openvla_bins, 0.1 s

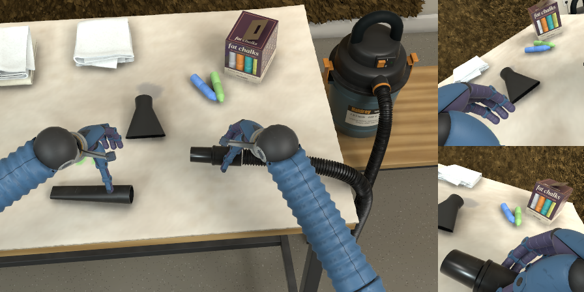R 18 26 1702, -47 52 72, 10 -78 62, 45, tips 14 15 146, 23 75 143, 6 75 143, -11 75 138. L -242 45 1663, 30 58 76, -5 80 -59, 106, tips 15 19 141, 23 -102 142, 6 -102 142, -11 -103 138. Camera 1420, 1 -63 -78

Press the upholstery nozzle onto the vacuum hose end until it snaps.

128 128 128 128 128 128 65 128 128 128 128 128 128 128 128 128 128 128 128 131 119 135 132 124 126 255 128 129 127 128 126 128 128 127 128 128 127 128
